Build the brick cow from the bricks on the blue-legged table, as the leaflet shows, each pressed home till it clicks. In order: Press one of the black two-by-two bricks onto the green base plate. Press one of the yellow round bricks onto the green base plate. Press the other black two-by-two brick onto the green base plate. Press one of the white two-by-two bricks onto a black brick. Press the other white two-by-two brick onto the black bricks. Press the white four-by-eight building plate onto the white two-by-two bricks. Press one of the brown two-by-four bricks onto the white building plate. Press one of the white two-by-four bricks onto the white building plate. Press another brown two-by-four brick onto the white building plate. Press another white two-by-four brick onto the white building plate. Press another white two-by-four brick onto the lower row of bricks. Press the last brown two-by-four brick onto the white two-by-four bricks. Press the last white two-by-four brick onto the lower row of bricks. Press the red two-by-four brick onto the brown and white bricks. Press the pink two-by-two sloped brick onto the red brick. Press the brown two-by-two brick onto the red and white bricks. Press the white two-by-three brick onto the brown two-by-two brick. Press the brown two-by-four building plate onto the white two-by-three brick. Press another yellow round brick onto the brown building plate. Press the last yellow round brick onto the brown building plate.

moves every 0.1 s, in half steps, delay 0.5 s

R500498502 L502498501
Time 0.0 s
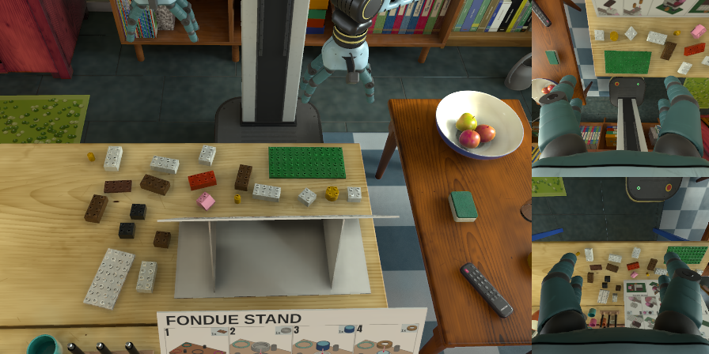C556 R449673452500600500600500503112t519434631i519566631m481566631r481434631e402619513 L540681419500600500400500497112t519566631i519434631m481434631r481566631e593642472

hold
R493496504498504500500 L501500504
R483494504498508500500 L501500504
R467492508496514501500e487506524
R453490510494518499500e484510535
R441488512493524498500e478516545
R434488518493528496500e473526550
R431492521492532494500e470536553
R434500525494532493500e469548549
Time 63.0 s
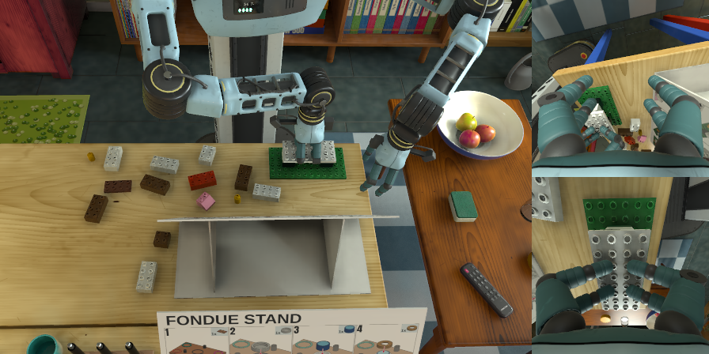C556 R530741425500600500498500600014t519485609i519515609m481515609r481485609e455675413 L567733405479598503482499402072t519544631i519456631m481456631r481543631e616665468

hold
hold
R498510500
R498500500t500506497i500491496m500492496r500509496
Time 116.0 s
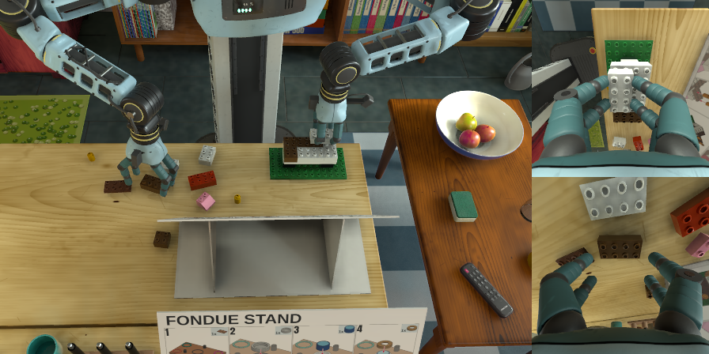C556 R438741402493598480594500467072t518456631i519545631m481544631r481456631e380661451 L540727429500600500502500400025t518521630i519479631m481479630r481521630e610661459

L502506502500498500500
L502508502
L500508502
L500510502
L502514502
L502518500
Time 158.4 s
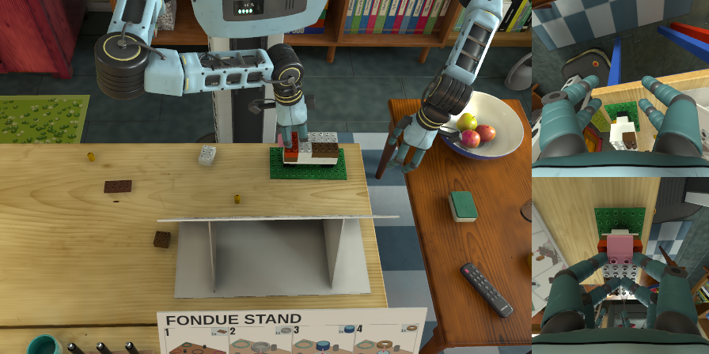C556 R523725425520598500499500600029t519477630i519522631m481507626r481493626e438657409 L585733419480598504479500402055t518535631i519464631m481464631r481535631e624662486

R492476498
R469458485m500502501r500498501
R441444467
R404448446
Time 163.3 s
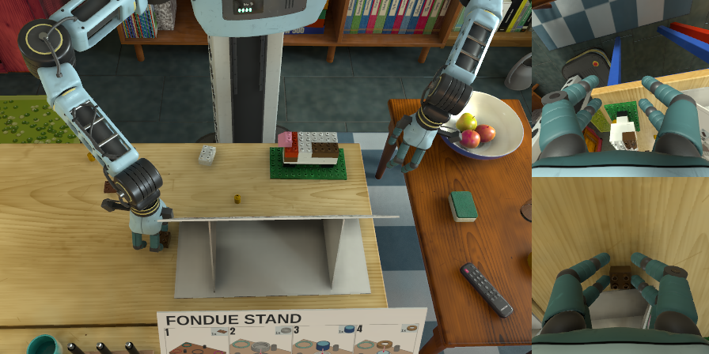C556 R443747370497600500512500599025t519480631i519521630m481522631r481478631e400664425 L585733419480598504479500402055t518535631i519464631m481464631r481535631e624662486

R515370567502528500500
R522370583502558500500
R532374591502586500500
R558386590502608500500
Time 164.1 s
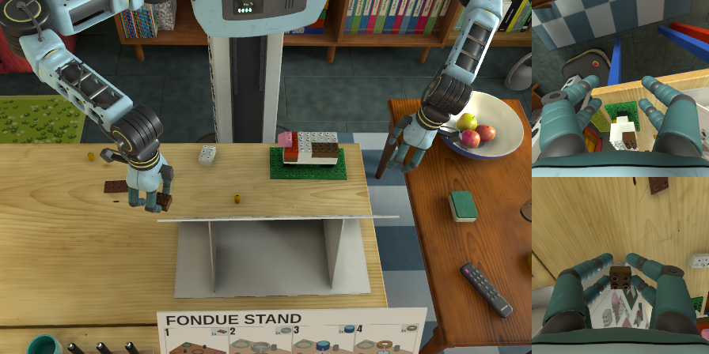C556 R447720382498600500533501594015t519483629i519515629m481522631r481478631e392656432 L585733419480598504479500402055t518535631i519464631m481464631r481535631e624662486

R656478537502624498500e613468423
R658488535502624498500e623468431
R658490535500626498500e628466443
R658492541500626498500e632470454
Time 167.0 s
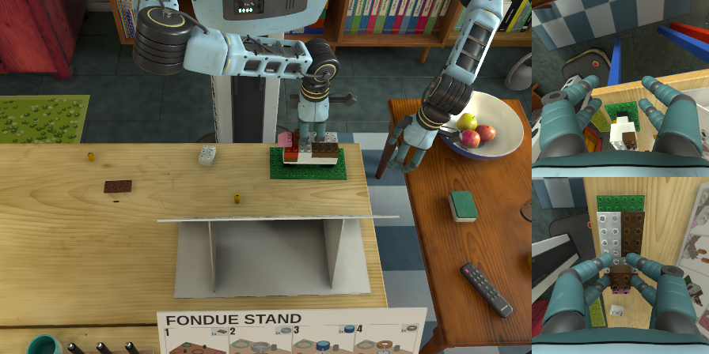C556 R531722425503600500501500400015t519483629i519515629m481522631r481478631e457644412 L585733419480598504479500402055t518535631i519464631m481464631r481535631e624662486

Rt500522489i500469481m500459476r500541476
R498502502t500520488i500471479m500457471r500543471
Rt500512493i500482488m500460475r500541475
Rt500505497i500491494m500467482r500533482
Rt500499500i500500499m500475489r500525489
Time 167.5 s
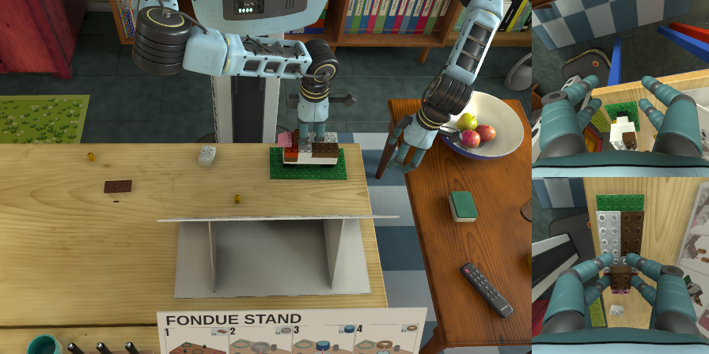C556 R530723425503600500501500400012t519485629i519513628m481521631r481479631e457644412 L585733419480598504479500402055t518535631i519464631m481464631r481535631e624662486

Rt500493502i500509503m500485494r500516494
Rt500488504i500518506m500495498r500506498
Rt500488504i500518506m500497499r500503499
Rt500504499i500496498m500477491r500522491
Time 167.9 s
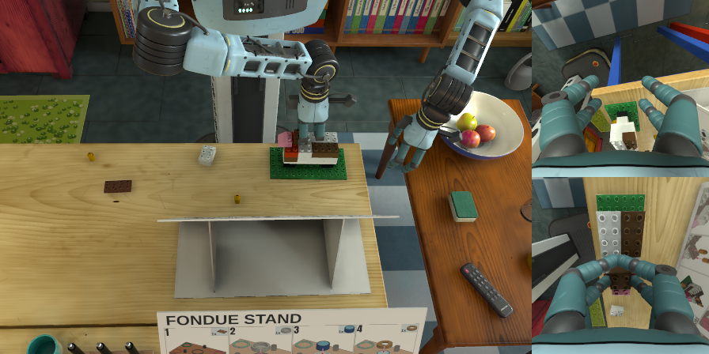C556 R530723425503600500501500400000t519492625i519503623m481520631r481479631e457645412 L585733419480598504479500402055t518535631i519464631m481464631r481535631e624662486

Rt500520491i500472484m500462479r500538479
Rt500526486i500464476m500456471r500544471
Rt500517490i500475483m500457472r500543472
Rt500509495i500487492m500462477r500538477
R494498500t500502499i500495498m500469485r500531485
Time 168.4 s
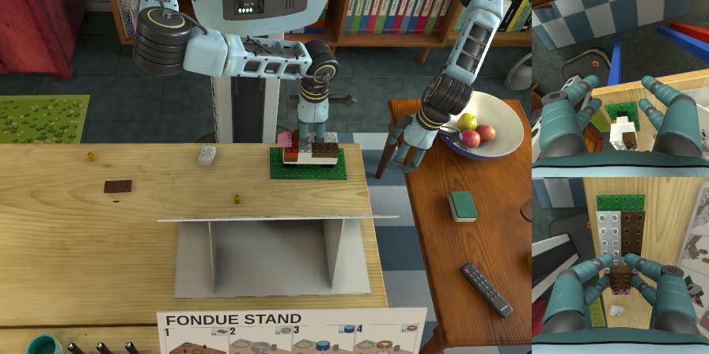C556 R530723425503600500501500400018t519482629i519516628m481522631r481478631e457645412 L585733419480598504479500402055t518535631i519464631m481464631r481535631e624662486

R490498500500502500500t500496502i500504502m500478491r500522491
R488500501t500491504i500512505m500487496r500513496
R492504500t500486505i500521507m500497499r500503499
R496506500t500492503i500512505m500491498r500509498
R498508500t500509496i500488494m500472488r500527488
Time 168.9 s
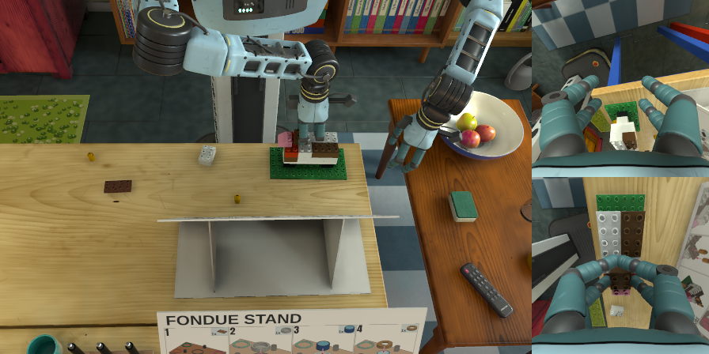C556 R530723425503600500501500400000t519493625i519502622m481521630r481480630e457645412 L585733419480598504479500402055t518535631i519464631m481464631r481535631e624662486

R498508502t500525488i500467480m500458475r500542475
R496510502t500524486i500466477m500456471r500544471
R496512502t500514492i500480486
R496516500t500507496i500489493m500462478r500538478
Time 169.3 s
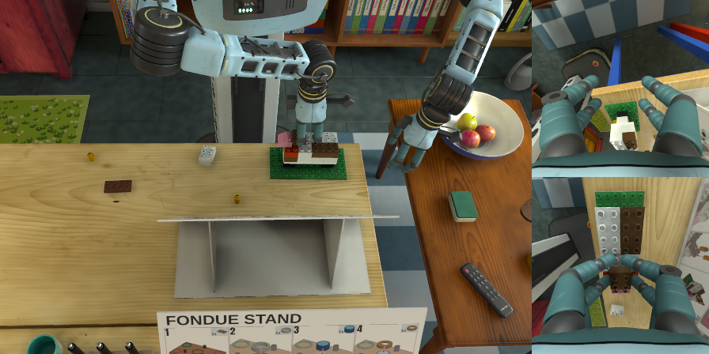C556 R529723425503600500500500400012t519484628i519512627m481522631r481479631e456645412 L585733419480598504479500402055t518535631i519464631m481464631r481535631e624662486

R496518500t500501500i500497499m500470486r500530486
R498518500t500495502i500505503m500479491r500521491
R496516500t500490504i500514506m500488496r500512496
Rt500486505i500521507m500497499r500503499
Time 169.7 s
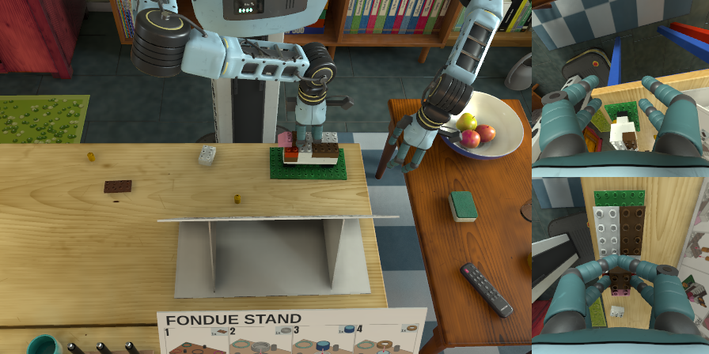C556 R529725425503600500500500400000t519493625i519502622m481520631r481480631e456645411 L585733419480598504479500402055t518535631i519464631m481464631r481535631e624662486

Rt500499501i500503501m500482494r500518494
Rt500515493i500480489m500466483r500535483
Rt500526486i500465477m500457473r500544473
Rt500519489i500472481r500543473
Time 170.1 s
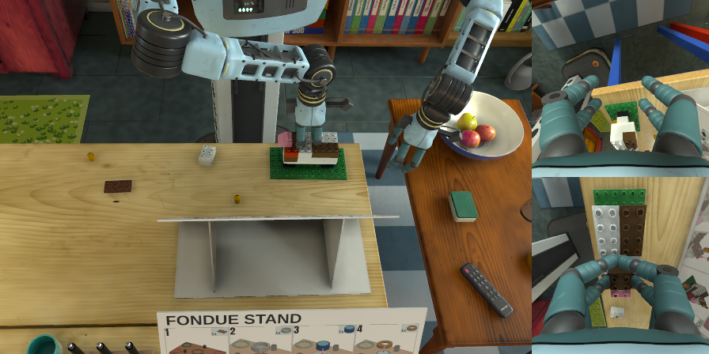C556 R529726425502600500500500400000t519491625i519504623m481521630r481479630e457646411 L585733419480598504479500402055t518535631i519464631m481464631r481535631e624662486

Rt500510495i500485491m500460476r500540476
Rt500504499i500494498m500467484r500533484
Rt500498501i500502501m500475490r500525490
Rt500492503i500510504m500485495r500516495
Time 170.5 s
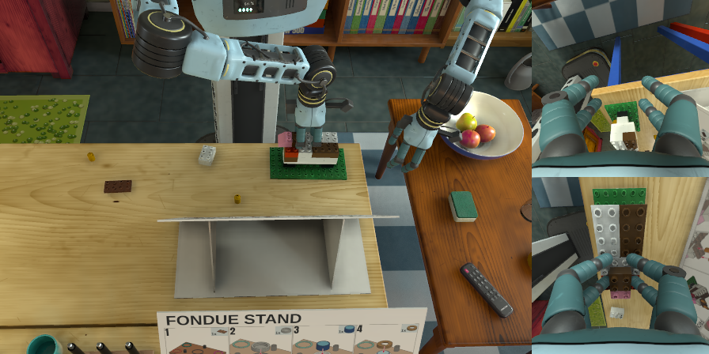C556 R529726425502600500500500400008t519486627i519511626m481521630r481479630e457646411 L585733419480598504479500402055t518535631i519464631m481464631r481535631e624662486

Rt500486505i500519507m500495499r500506499
Rt500493503i500510505m500488497r500513497
R498506500t500510496i500488494m500470487r500530487
R498500502t500521490i500472484m500462479r500538479
Rt500512494i500482490m500470486r500530486
Rt500491503i500509504m500489497r500511497
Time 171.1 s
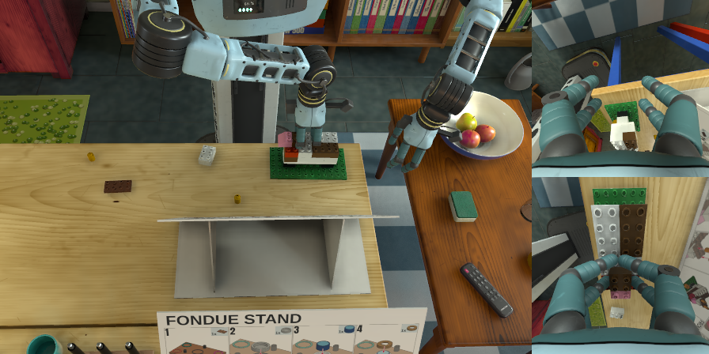C556 R529726425502600500500500400003t519488627i519507624m481521630r481479630e457646411 L585733419480598504479500402055t518535631i519464631m481464631r481535631e624662486

Rt500479506i500525508m500505501r500495501
Rt500479506i500527508m500508501r500492501
Rt500486503i500520505m500508501r500492501
Rt500495501i500509502m500507501r500492501
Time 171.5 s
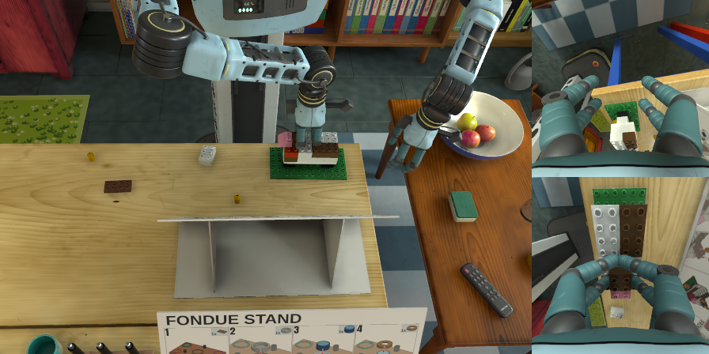C556 R529726425502600500500500400000t519492625i519503622m481521630r481479630e457646411 L585733419480598504479500402055t518535631i519464631m481464631r481535631e624662486

Rm500506501r500495501
R498498502m500501500r500499500
R498492502t500501500m500499500r500502500
R498482502m500498500r500502500
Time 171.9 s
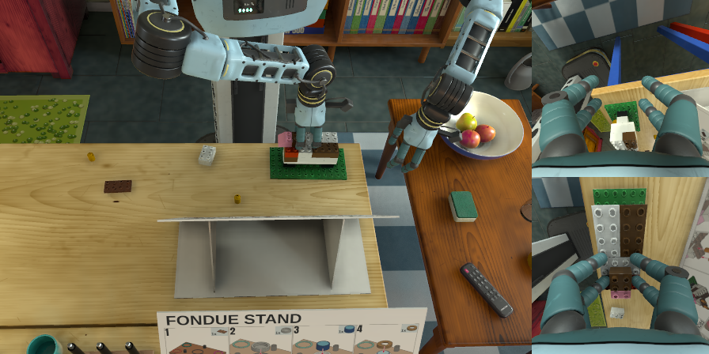C556 R529726425502600500500500400035t519473631i519524630m481525630r481476630e457646411 L585733419480598504479500402055t518535631i519464631m481464631r481535631e624662486

R498470500i500499500
R498460500t500501500
R498464500
R498474502
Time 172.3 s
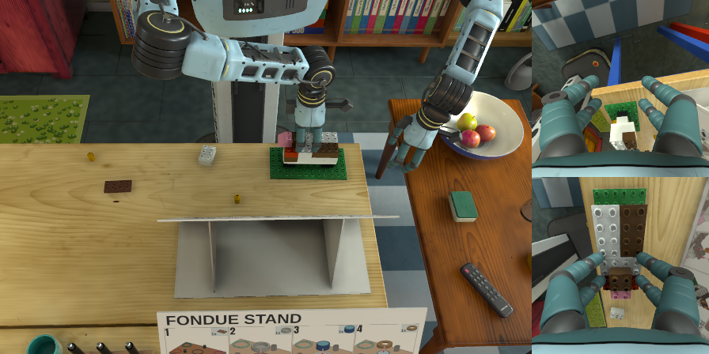C556 R529726425503600500500500400042t519470631i519529631m481530631r481470631e457646411 L585733419480598504479500402055t518535631i519464631m481464631r481535631e624662486

hold
R498494502
hold
hold
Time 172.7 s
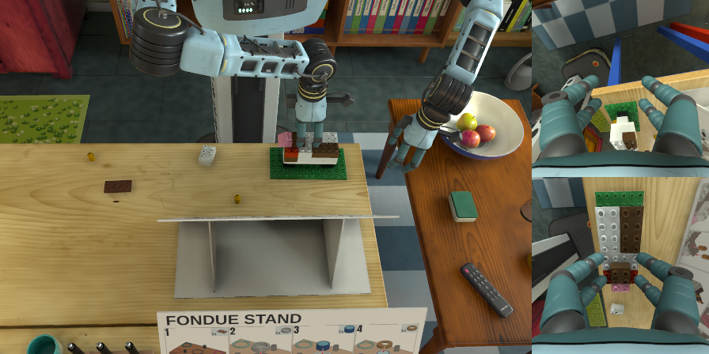C556 R529721425503600500500500400041t519472631i519529631m481528631r481472631e456645411 L585733419480598504479500402055t518535631i519464631m481464631r481535631e624662486

hold
Rt500499501i500501501m500501501r500499501
Rt500490502i500510502m500510502r500490502
Rt500477503i500523503m500523503r500477503
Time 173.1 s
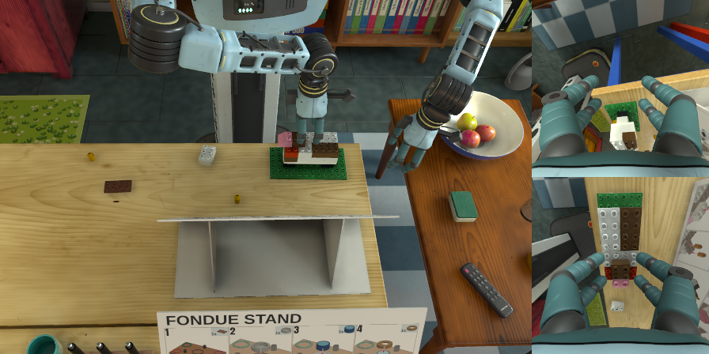C556 R529719425503600500500500400040t519472631i519528631m481528631r481472631e455643412 L585733419480598504479500402055t518535631i519464631m481464631r481535631e624662486

Rt500471500i500532500m500532500r500468500
Rt500474498i500530498m500530498r500470498
Rt500482497
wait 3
R488496501t500511500i500489500m500490500r500510500e492492500 L496488502
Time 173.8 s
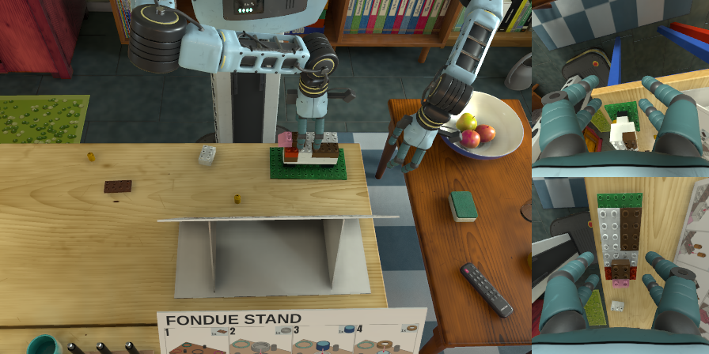C556 R529719425503600500500500400079t519452634i519547634m481547634r481454634e455643412 L585733419480598504479500402055t518535631i519464631m481464631r481535631e624662486

R476492497t500512500i500488500m500488500r500512500e480488499 L492474502
R444494490t500511500i500489500e448488496 L472446503
R407502486t500511499i500490499m500491499r500509499e416490496 L446424506
R377510481t500511499i500489499m500490499r500510499 L408422510
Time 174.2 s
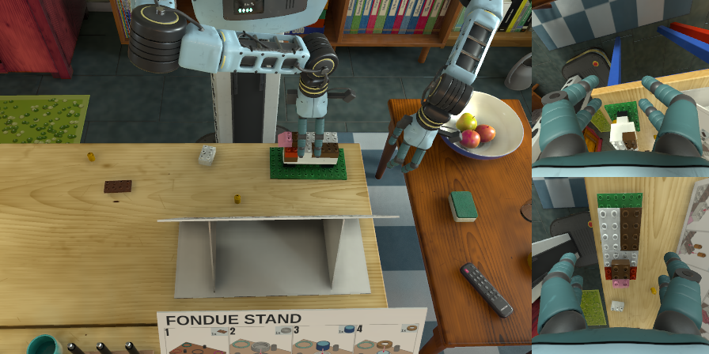C556 R529719425503600500500500400112t519434631i519566631m481566631r481434632e455643412 L585733419480598504479500402055t518535631i519464631m481464631r481535631e624662486

R361516478500498500500t500511494i500489496m500490498r500510498 L376434511
R353520476500498502500t500514487i500488489m500489492r500511492 L354456514
R351524476500496504500t500516483i500483483m500486486r500514486 L344474515
R351526478t500513486i500485484m500484483r500516483e360516546 L343490517e454496408
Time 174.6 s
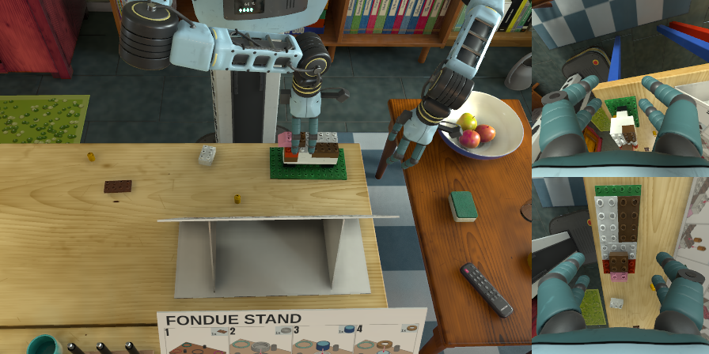C556 R524718424503600500500500400092t519446631i519554631m481555632r481445632e452642411 L583728419480598504479500402055t518535631i519464631m481464631r481535631e624661486

R349526478t500509490i500488488m500487486r500513486e361518562 L341498517e444498398
R349526478500496502500t500508495i500492492m500491490r500509490e365524578 L341504517e429500395
R351526478t500502497i500493495m500492493r500508493e372536592 L339506517e417502395
R351526478500496504500t500503498i500498497m500498497r500502497e374554607 L339506517
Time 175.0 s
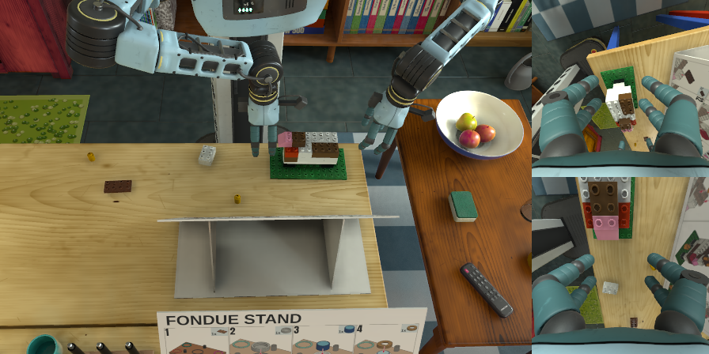C556 R501721420503600500501500400062t519463623i519540626m481542628r481458628e430642412 L562717421480598504479500402055t518535631i519464631m481464631r481535631e622658479

R351526478t500502499i500498499m500498498r500502498 L341506517
R351528478500498504500t500502499i500497499m500499499r500501499 L341506517
R351528476500498504500t500505497i500490495m500491496r500508496 L341508517
R351532478500496504500t500502499i500497498m500497498r500503498 L341512517
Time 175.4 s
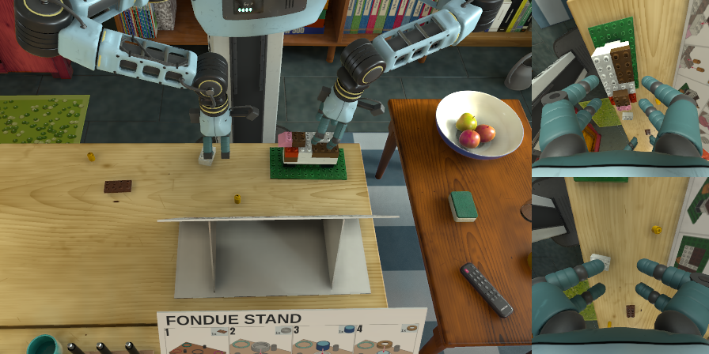C556 R475725416503600500503500400034t519476610i519526611m481527612r481473612e405645422 L535717423481598504479500402055t518535631i519464631m481464631r481535631e613658463

R353534478t500499501i500501501m500499501r500501501 L343520517
R363536480498496506500t500498502m500502502r500498502 L348534514
R379538483 L356552514
R405538488i500502501 L380570513
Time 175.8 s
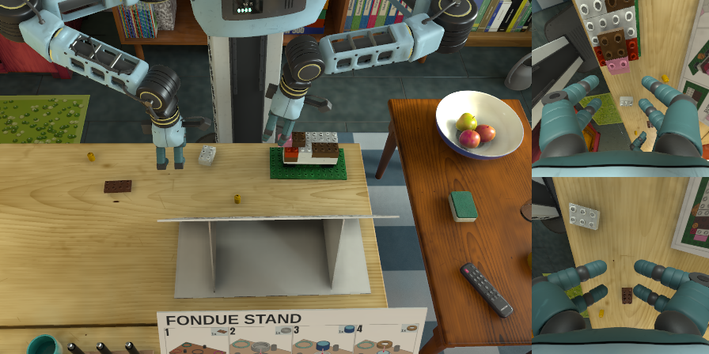C556 R450730411503600500505500400028t519478609i519522609m481524609r481476609e385654442 L508718426481598505479501402055t518535631i519464631m481464631r481535631e595658446

R432536491 L406584510
R460526496 L440582507
R482516499 L468572503
R494508500 L488548503
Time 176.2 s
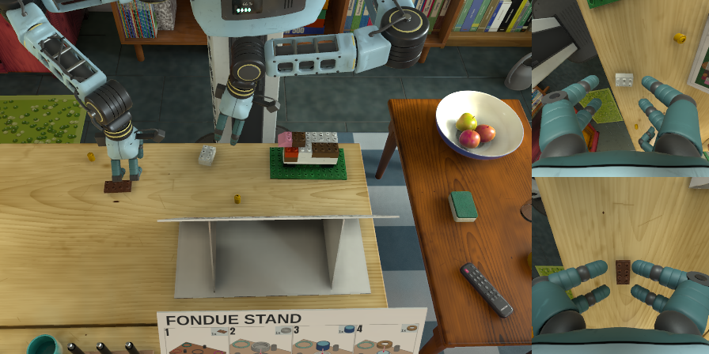C556 R426736407502600500507500400026t519478609i519521609m481521609r481478609e377661461 L481722428481598505479501402055t518535631i519464631m481464631r481536631e570661437

R500504502 L498528502
L500512500
L500506502
hold
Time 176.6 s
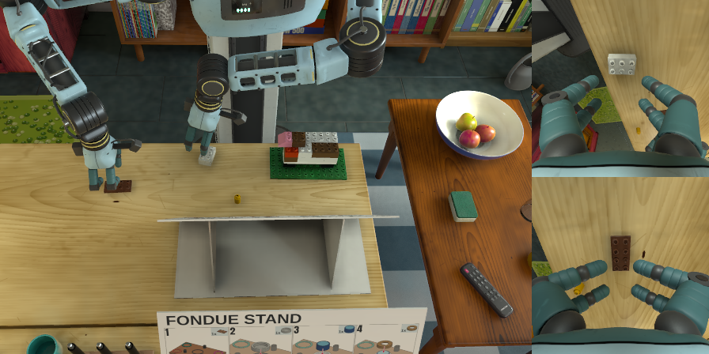C556 R415742405500600500507500400028t519478609i519522609m481522609r481478609e376662467 L465735430481598505479501402055t518535631i519464631m481464631r481536631e552667437

L502500502
hold
hold
hold
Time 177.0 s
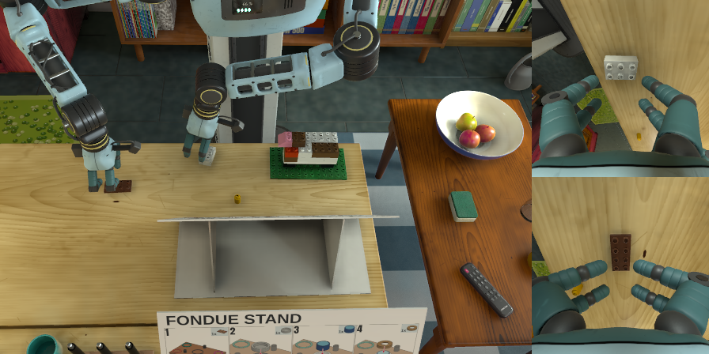C556 R414743405500600500507500400028t519478609i519522609m481522609r481478609e376662467 L464740430480598505479500402055t518535631i519464631m481464631r481536631e550671438

L502500502
R504498502 L504500502
hold
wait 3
L502514502
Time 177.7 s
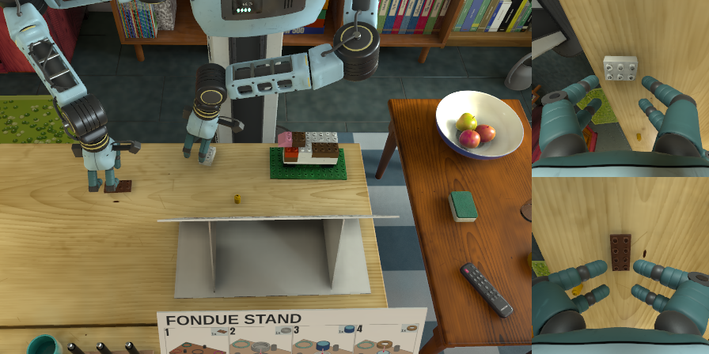C556 R414743405500600500507500400028t519478609i519522609m481522609r481478609e376662467 L464741430480598504479500402055t518535631i519464631m481464631r481536631e550671438

L502528502
R502498502 L502532502
L502526502
L502518502
L502510502t500495500i500505500m500505500r500495500
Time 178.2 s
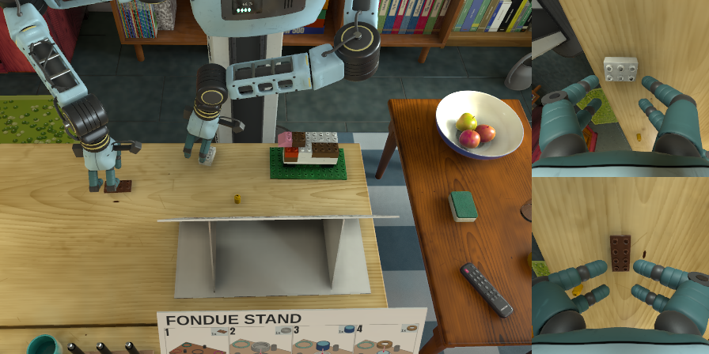C556 R415743405500600500507500400028t519478609i519522609m481522609r481478609e376662466 L465741430480598504479500402055t518535631i519464631m481464631r481536631e550671438

hold
Lm500505500r500495500
Lt500495500i500505500m500505500r500495500
Li500505500m500505500r500495500
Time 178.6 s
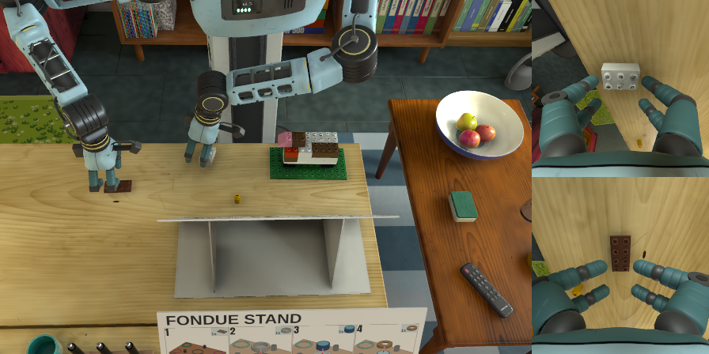C556 R415743405500600500507500400028t519478609i519522609m481522609r481478609e376662466 L465746430480598505479500402055t518535631i519464631m481464631r481536631e550673438

Lt500500501i500501500m500501500r500499500
Lt500497500i500506499m500505499r500495499
Lt500494499i500511498m500509498r500491498
hold
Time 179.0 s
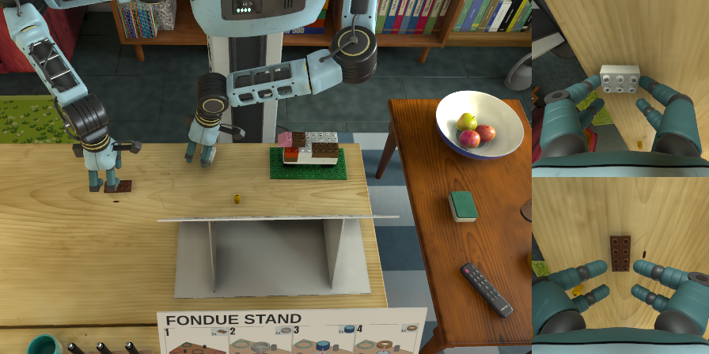C556 R415743405500600500507500400028t519478609i519522609m481522609r481478609e376662466 L465747430480598504479500402047t518531631i519468631m481469631r481531631e550674438

L500490504t500492498i500512498m500508498r500492498
L504476504500504500500t500492498m500505499r500495499
L514446501500514500500
L530418501500528500500
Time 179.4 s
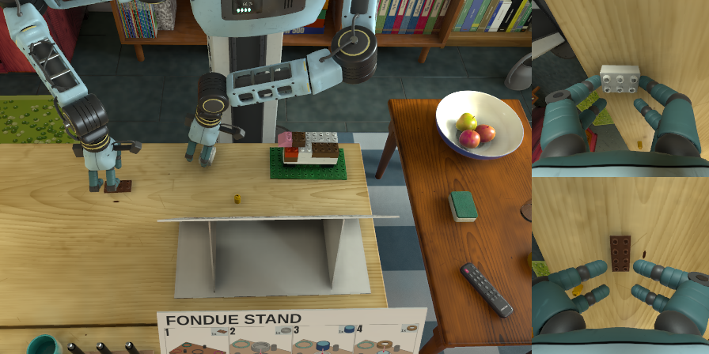C556 R415743405500600500507500400028t519478609i519522609m481522609r481478609e376662466 L465747430480598504479500402044t518530631i519469631m481473631r481527631e550674438

L558400502500546500500
L582396503500564500500
L604402502500574500500
L618412501500578500500
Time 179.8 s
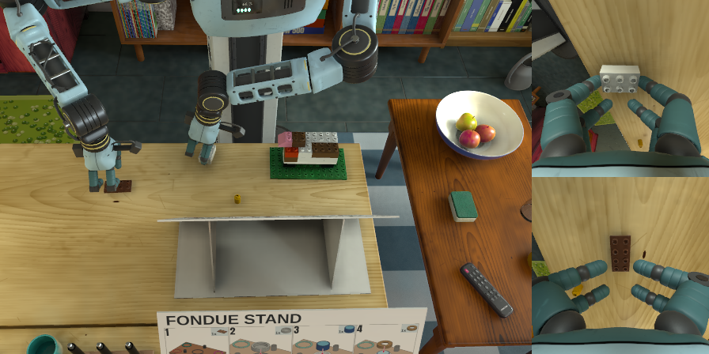C556 R415743405500600500507500400028t519478609i519522609m481522609r481478609e376662466 L465745430480598505478500402043t518529631i519470631m481481629r481518629e550673438

L626422501502578498500
L632432500502580498500
L634440502502580498500
L636452502502580498500
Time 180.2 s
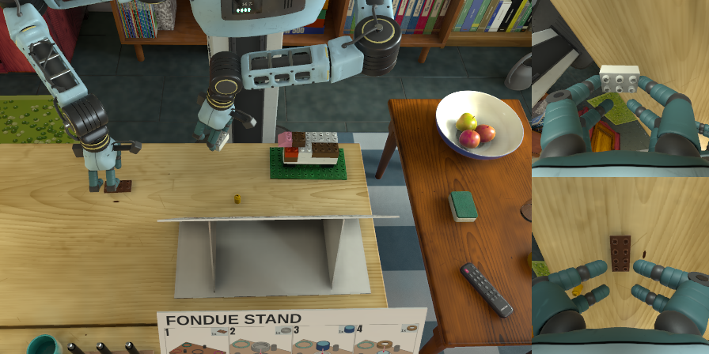C556 R415743405500600500507500400028t519478609i519522609m481522609r481478609e376662466 L475728430482598509452499412043t518528631i519469631m481482629r481517629e559666436

L630474502502578498500
L618496501502576498500
L586522502502562498500
L554536504502544498500
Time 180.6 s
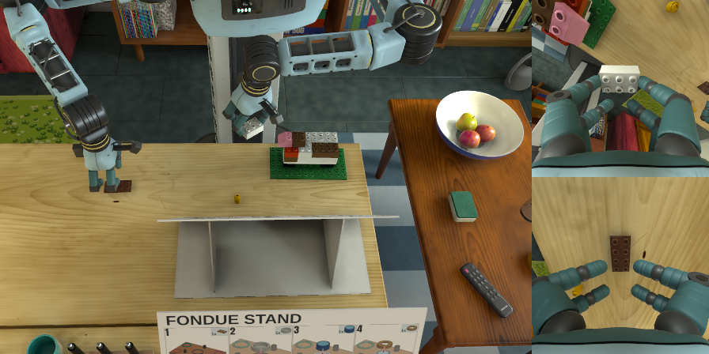C556 R415743405500600500507500400028t519478609i519522609m481522609r481478609e376662466 L497715430488598516418499443043t518528631i519469631m481483629r481517629e576659438

L528536503502524498500
L512524501
hold
hold
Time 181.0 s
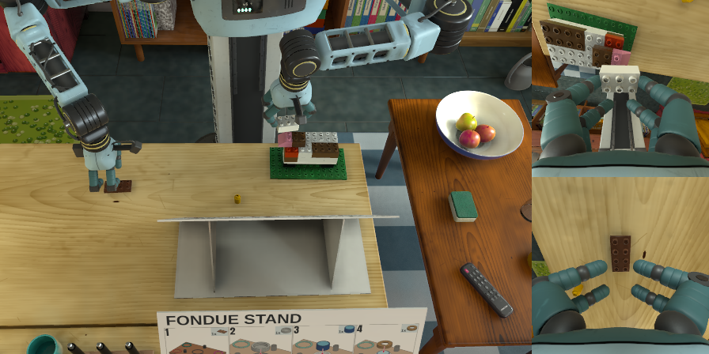C556 R415743405500600500507500400028t519478609i519522609m481522609r481478609e376662466 L518711429496598520401499485043t518528631i519469631m481483629r481517629e591657444

hold
hold
L502502502t500485496i500525493m500511496r500489496
Lt500474491i500540483m500526487r500474487
